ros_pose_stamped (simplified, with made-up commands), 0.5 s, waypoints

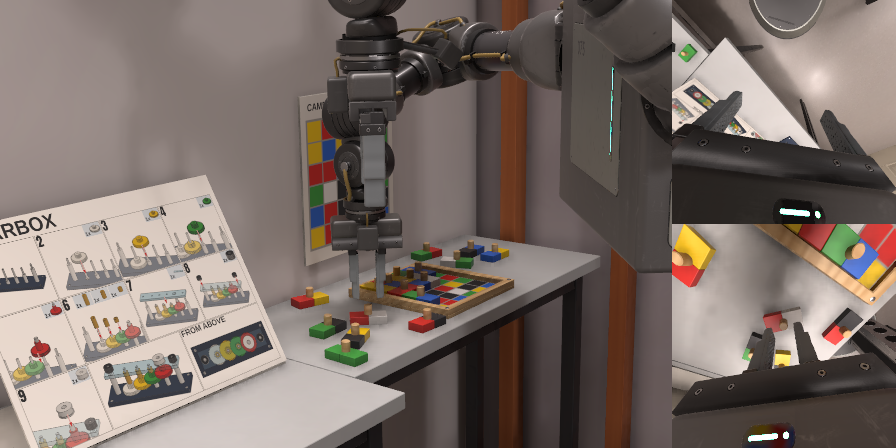R 379 -442 55, 0 0 -100, -100 -4 0, 28. L 382 64 330, 0 0 -100, 0 100 0, 110. Base. Camera 414 1119 539, 1 -97 -23, -100 0 -3
right_pose: {position: {x: 0.3789, y: -0.4415, z: 0.0548}, orientation: {x: -0.720, y: 0.694, z: 0.003, w: 0.000}}
right_gripper: {position: 0.0277}
left_pose: {position: {x: 0.3824, y: 0.0642, z: 0.3297}, orientation: {x: -0.001, y: 1.000, z: 0.000, w: 0.000}}
left_gripper: {position: 0.1100}
base: {forward: 0.0000, left: 0.0000, turn_left: 0.000}

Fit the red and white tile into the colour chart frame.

right_pose: {position: {x: 0.3802, y: -0.4427, z: 0.0296}, orientation: {x: -0.720, y: 0.694, z: 0.001, w: 0.002}}
left_pose: {position: {x: 0.3823, y: 0.0639, z: 0.3299}, orientation: {x: -0.001, y: 1.000, z: 0.000, w: 0.000}}
